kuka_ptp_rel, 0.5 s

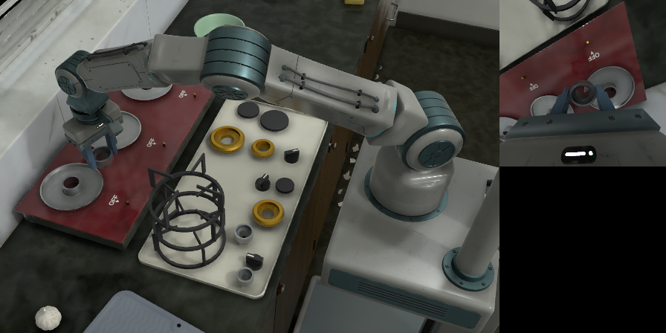R joints -30 58 -37 71 34 62 12, 684 115 141, 0 -1 -100, 35 93 -1, 47. Torso joints 595. Camera 100 828 1067, 22 -64 -74, -94 -34 1

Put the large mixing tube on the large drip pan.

PTP_REL {A1 3.82, A2 10.92, A3 1.82, A4 -22.15, A5 -0.21, A6 8.34, A7 6.99}
GRIP(36.6)
